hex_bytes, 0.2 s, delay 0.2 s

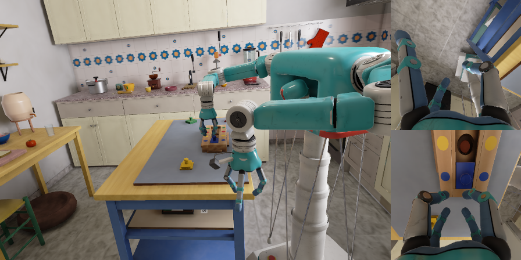R 31 409 1094, 0 100 1, 62 1 -78, 38, tips 0 -26 123, 26 0 123, 0 26 123, -25 0 123. L 103 388 565, 0 100 0, -93 0 36, 38, tips 0 25 123, 92 0 112, 0 -26 123, -96 0 109. Base. Camera 518, -3 34 94, 100 9 0

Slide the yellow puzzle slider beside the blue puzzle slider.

5E489483E80E7FE7E8B3A800800800800800800800800800800800800800800800800800800B3C800800800800800800800800800800800800800800800
